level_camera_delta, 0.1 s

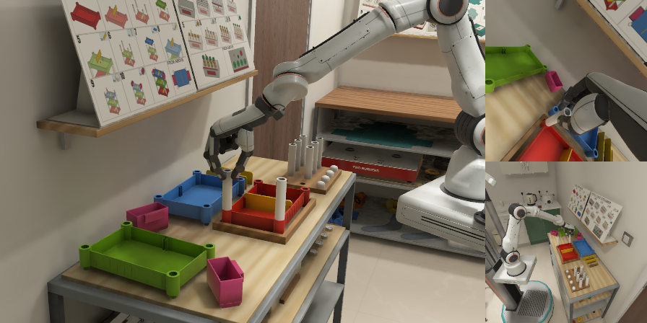R -22 493 1395, -6 100 6, -99 -6 12, 12, tips 21 48 176, 34 78 177, 8 85 179, -15 61 79, -32 59 72. Base. Camera 667, 1 31 95, 100 -3 0

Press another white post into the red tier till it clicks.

R502504501500500499488t505536486i497487494m499480491r500501500l501500500 B500500500
